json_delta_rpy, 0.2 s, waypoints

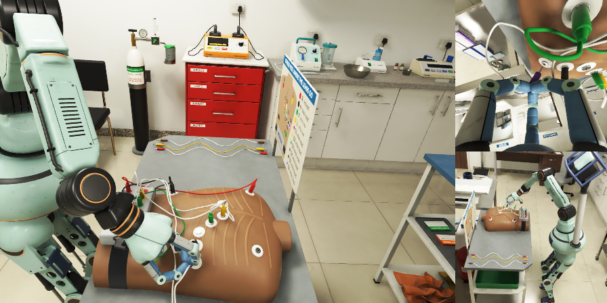R 502 -415 122, 69 4 -73, 52 67 53, 0, tips 0 -9 133, 7 2 130, -5 6 134. Base. Camera 538 -828 631, 5 86 -50, 100 -2 6

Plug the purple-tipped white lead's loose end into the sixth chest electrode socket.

{"arm": {"position": {"x": -3.0, "y": 3.1, "z": -2.1}, "rotation": {"roll": 0.5, "pitch": 0.8, "yaw": 0.5}, "thumb": {"thumb_x": 0.0, "thumb_y": 5.9, "thumb_z": -4.1}, "index": {"index_x": -5.1, "index_y": -1.0, "index_z": -3.2}, "middle": {"middle_x": 9.0, "middle_y": -9.0, "middle_z": -8.2}}, "base": {"forward": 0.0, "left": -0.1, "turn_left": 0.0}}
